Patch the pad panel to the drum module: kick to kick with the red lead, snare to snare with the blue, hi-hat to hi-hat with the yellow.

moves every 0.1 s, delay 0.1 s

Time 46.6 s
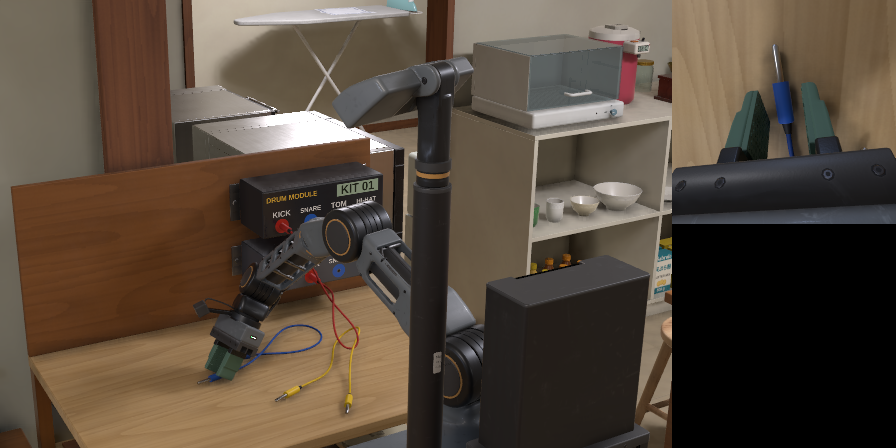C519 R440742731456583465436499577027e508654695

hold
hold
hold
hold
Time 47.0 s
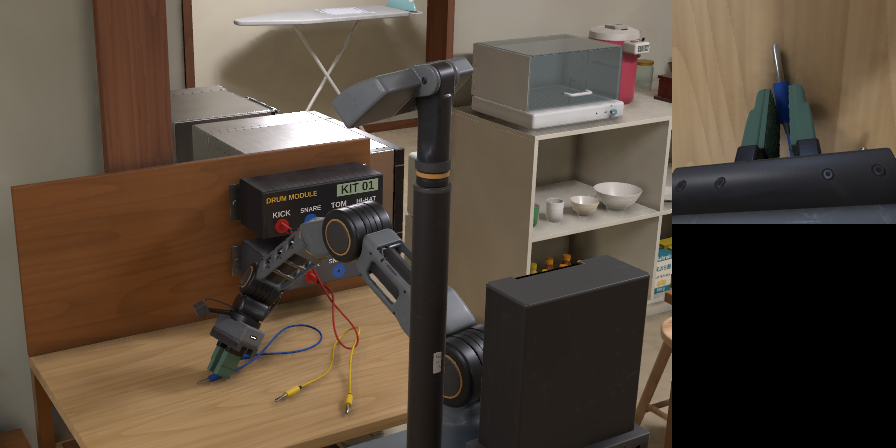C519 R440742731456583465436500577012e508654695

hold
hold
R504490503499503500500
R509478508499506500500
R517462515500510500500
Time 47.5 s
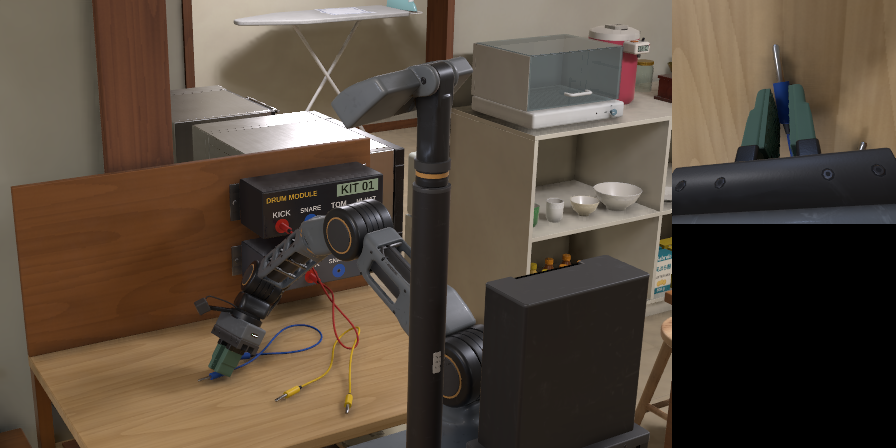C519 R441739732455582465439500579012e509653695

R523454519500514500500
R528448524500518500500
R531447527500520501500
R532447529499521501500
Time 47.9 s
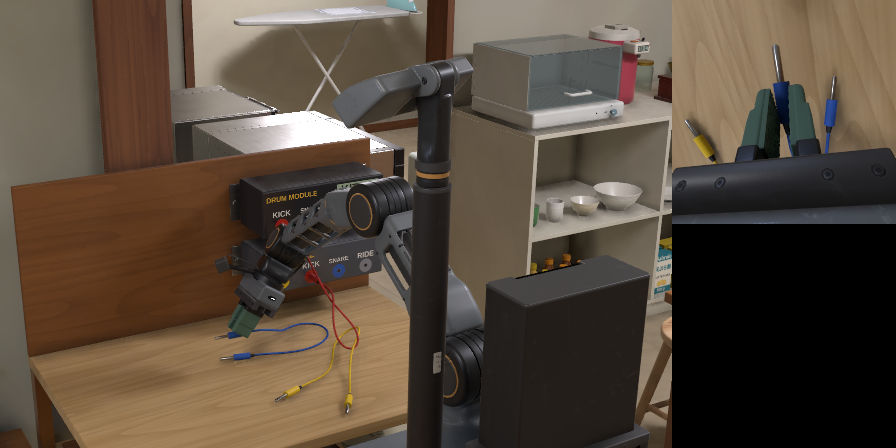C519 R452720741448582476458500591012e518641691

R533448529499521501500
R533448530500521500500
R533447530500522500500
R534448531500522501500
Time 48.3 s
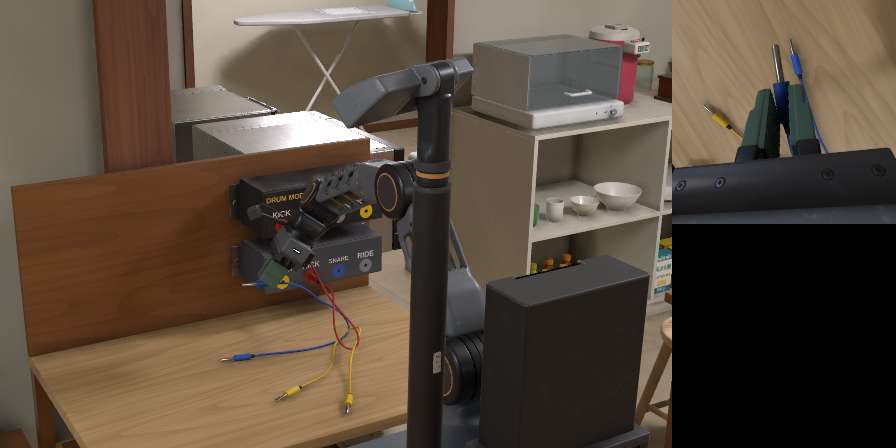C519 R466697753442581493488500599012e530631686

R535452531500522501500
R538459532500523500500
R540470532500525500500
R541490532501526500500
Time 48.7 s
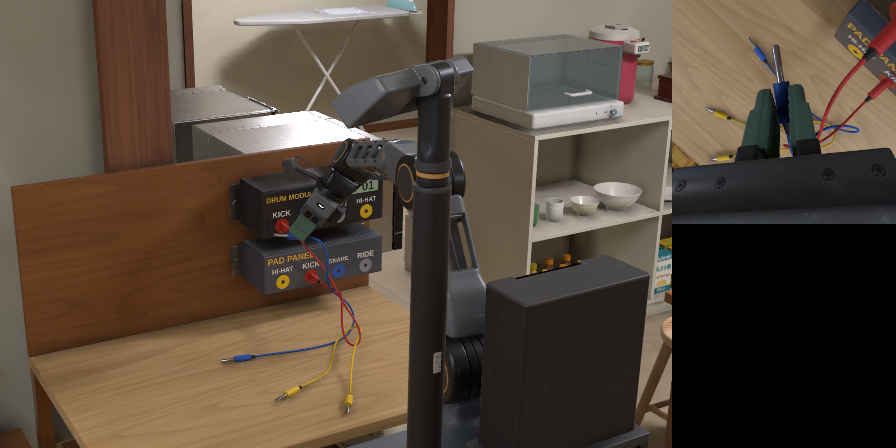C519 R482678766443581513522500598012e538626681

R542509533501527500500
R539530535500528499500
R533545536499529499500
R525555534499527498500
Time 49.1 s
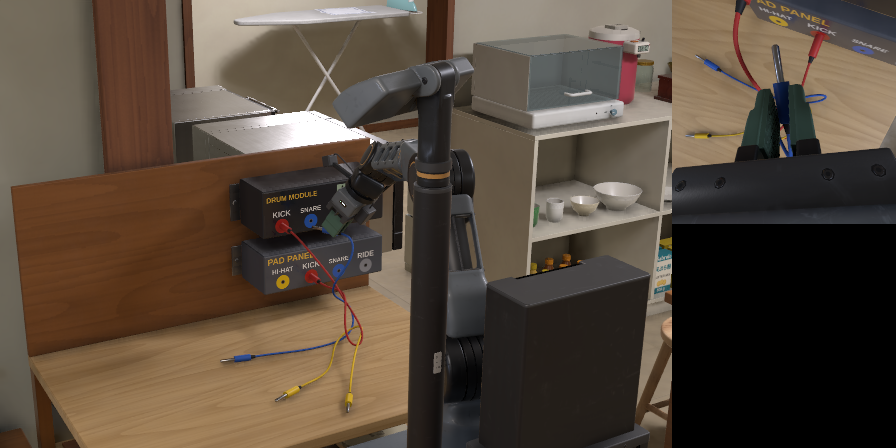C519 R499684780452581534558500581012e542626682

R520558531499524498500
R516556526499521498500
R512548521499517498500
R508537515499512499500
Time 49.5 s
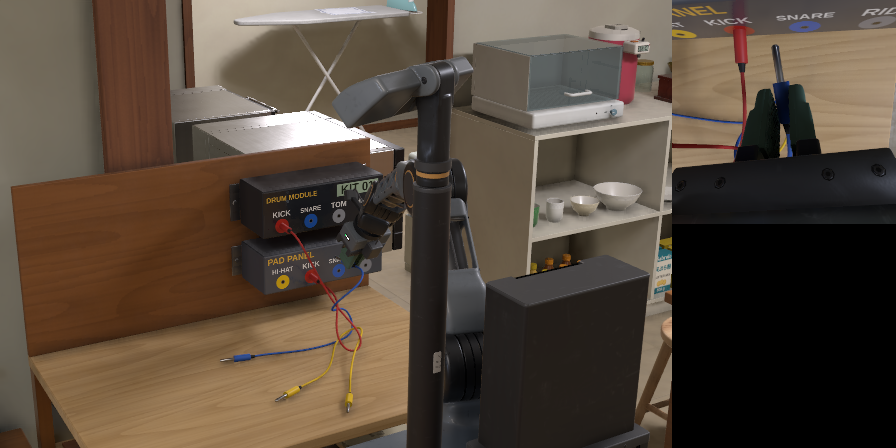C519 R508707792467582546582500557012e541633692

R505528511499508499500
R502515505500505499500
R500505501
R499500499500500500500
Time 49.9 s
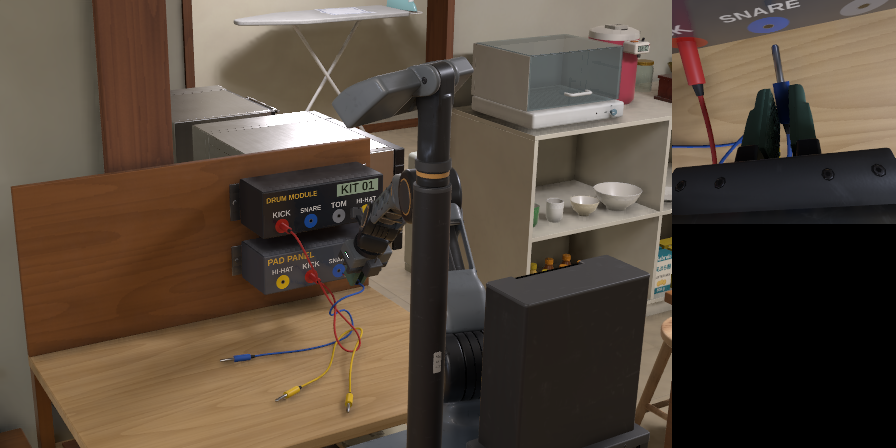C519 R509716796474583549588500548012e540638698

hold
hold
hold
hold
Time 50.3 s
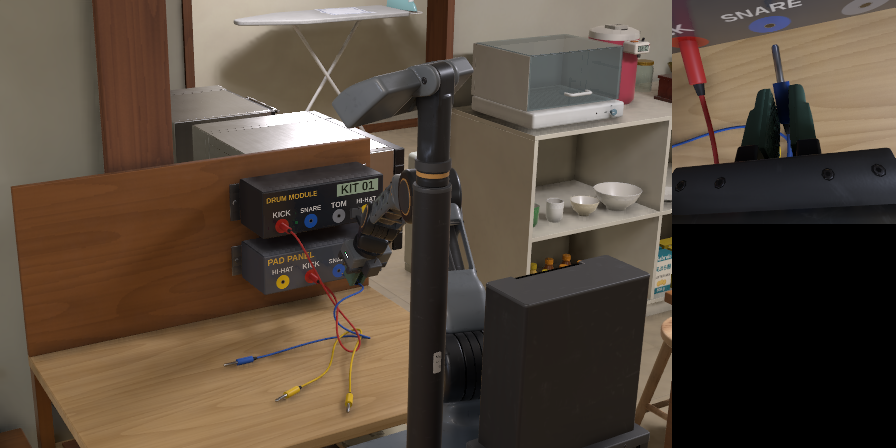C519 R509716796473583549588500548012e540638698

hold
hold
R498499503
R495499507501500501500
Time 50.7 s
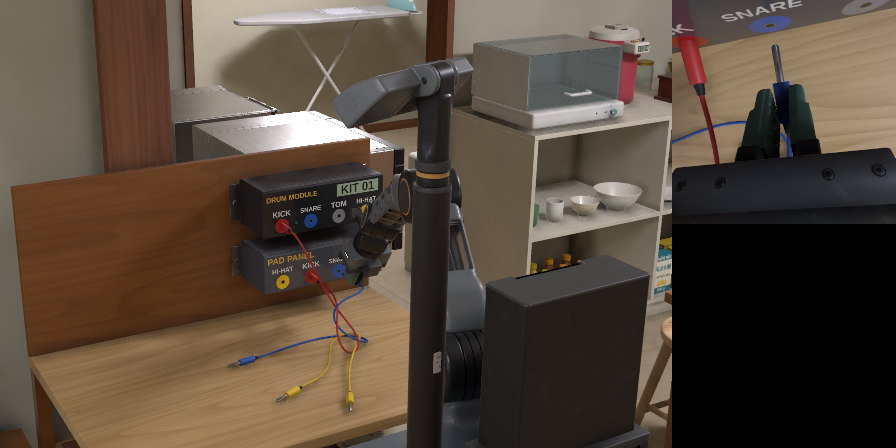C519 R509716796473583549588500548012e540638698

R493500510
R494500511
R494500511
R494500512
